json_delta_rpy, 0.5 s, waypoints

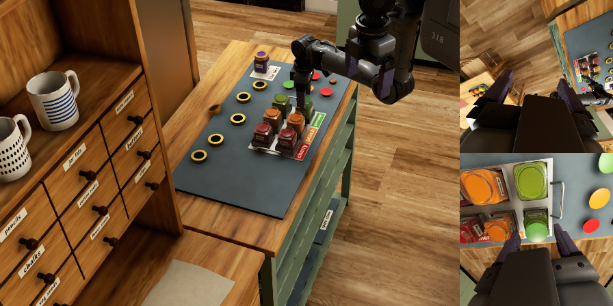R 89 -597 106, 0 0 -100, -76 -64 0, 70. L 316 -54 583, 0 0 -100, 0 -100 0, 94. Base. Camera 1048 714 1333, -33 -66 -67, -86 51 -8

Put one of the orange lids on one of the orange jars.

{"right": {"position": {"x": -38.6, "y": -46.0, "z": 15.2}}, "base": {"forward": 0.1, "left": 0.1, "turn_left": 0.0}}
